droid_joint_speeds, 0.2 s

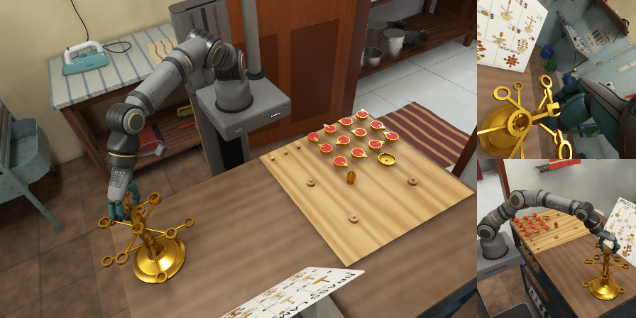R joints 33 45 -29 56 26 46 -13, 475 -458 244, -3 -3 -100, 67 -74 0, 28, tips 13 18 104, 18 58 105, 3 60 106. Torso joints 592. Base. Camera 1013 -363 830, -66 24 -71, 44 89 -12

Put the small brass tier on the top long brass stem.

[0.00, -0.02, 0.00, 0.02, 0.00, -0.01, -0.01, 0.62, 0.001, -0.026, 0.001, 0.001, 0.021, 0.002, -0.001, 0.021, 0.002, 0.000, 0.000, 0.000, 0.00]
